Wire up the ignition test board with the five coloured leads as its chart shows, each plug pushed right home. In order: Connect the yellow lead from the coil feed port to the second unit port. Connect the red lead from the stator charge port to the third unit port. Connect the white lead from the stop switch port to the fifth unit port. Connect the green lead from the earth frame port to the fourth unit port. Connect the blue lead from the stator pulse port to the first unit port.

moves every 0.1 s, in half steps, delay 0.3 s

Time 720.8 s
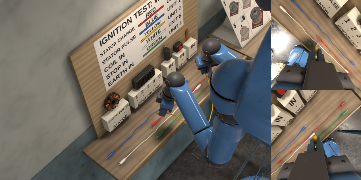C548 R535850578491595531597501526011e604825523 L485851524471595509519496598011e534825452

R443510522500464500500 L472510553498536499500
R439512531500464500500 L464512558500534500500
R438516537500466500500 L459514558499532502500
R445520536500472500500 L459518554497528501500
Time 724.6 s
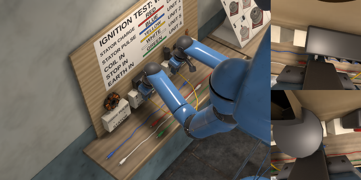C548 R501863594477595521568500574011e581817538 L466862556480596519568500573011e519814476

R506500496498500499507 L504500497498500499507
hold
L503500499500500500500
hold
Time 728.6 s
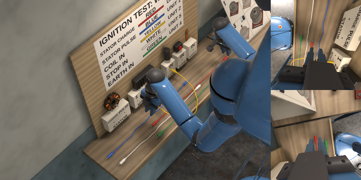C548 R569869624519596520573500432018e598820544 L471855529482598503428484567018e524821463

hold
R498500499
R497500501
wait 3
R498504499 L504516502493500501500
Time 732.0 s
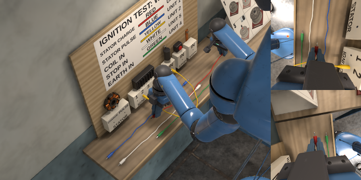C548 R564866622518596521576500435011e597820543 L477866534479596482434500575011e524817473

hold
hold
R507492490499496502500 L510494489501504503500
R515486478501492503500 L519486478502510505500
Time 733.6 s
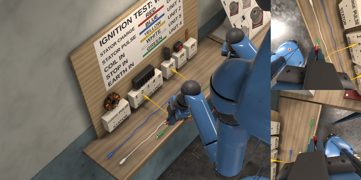C548 R567851589504595531595506470011e614826517 L491851509461592505476485596011e541826437

R418500421500466500500 L468500469493522497500
R417500423500464500500 L467498471493524497500
R417500423501464498500 L467498471493524497500
R415498422501464498500 L467498471491524496500
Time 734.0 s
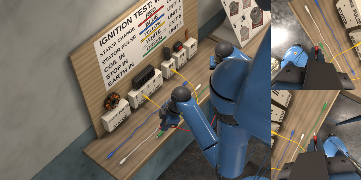C548 R549851572497594533600505496011e615826516 L484851503465594506493491599011e542826435

R416500425500466500500 L466500473491524496500
R415500433500466500500 L462500478493524497500
R413502454499466497500 L454502494495526497500
R411506478497466496500 L445506514496530498500
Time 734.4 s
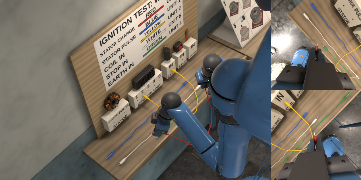C548 R531850555489594532597503523011e609826518 L477851496470595507512496599011e542826436

R407510505496468498500 L435508533498534499500
R406512526497470496500 L428510550500536500500
R405512537495470496500 L425512555500536500500
R407512538495472496500 L425512555500536500500
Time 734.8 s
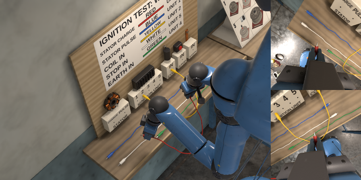C548 R512851545483594528588502547011e596824519 L466851495474596509533500595011e537826441

R417516536497476496500 L432516550500532500500
R431522534498480499500 L442522543502524501500
R448528531500488500500 L456528537502516501500
R464528525500494500500 L469528527
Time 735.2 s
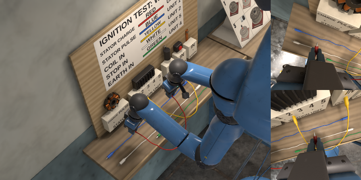C548 R492854551481596521575500566011e578818524 L450854506478596515558500582011e523823451

R478522518 L482524518501502503500
R488516512 L490516511
L498508504500500500500
R500502500 L500500500
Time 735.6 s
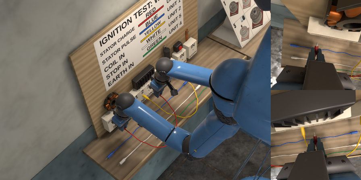C548 R479860558481596518568500573011e568813528 L439860515480596518568500574011e514820457

hold
hold
hold
R496500505 L497500505
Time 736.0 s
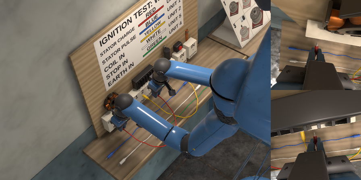C548 R478862559480596518568500573011e567812529 L438862516480596519568500573011e513819458

R490502511501500503500 L490500511
R484502515 L483498516
R481500517 L480498519
R479498521 L480500519
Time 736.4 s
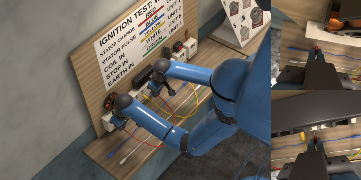C548 R477863560480596518568500573011e566811529 L437863517480596519568500573011e513819459

R475500526 L476500522
R475500526 L475500524
R473500525 L473500525
R475500524 L476500522
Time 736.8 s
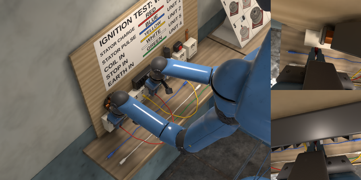C548 R474863563480596518568500573011e563809531 L434862520481596518568500573011e509816462

hold
hold
R489502508 L489500508
R503502499 L501500498
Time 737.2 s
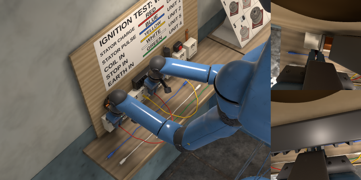C548 R473863564480596518568500573011e560806532 L433862520482597517568500573011e506814464

R506502496 L504498497
L503498499
hold
hold
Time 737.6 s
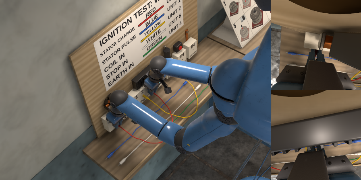C548 R473863564479596518568501573011e562808531 L433862521480596518568500573011e508816462

R503502499499500497515 L502498501500500500515
R503502499499500497507 L503498499500500500507
L503498499
hold
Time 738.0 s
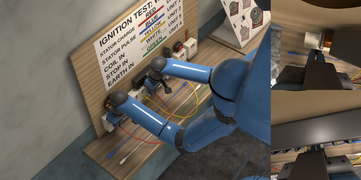C548 R473863564479596519568501573011e563809531 L433863521480596518568500573011e508816462

R503498499
hold
hold
hold
